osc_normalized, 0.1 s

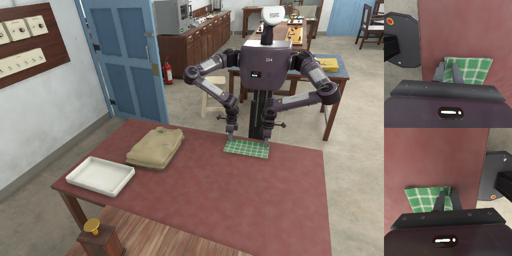R 337 -137 15, 15 1 -99, -99 -4 -15, 16. L 326 90 15, 15 1 -99, 99 4 15, 19. Base. Camera 1543 157 932, -76 -36 -55, -38 92 -7

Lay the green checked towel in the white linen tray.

[0.007, 0.000, 0.002, 0.001, -0.023, -0.001, 0.78, 0.005, 0.001, 0.000, 0.001, -0.021, -0.003, 0.80, 0.000, 0.000, 0.000]
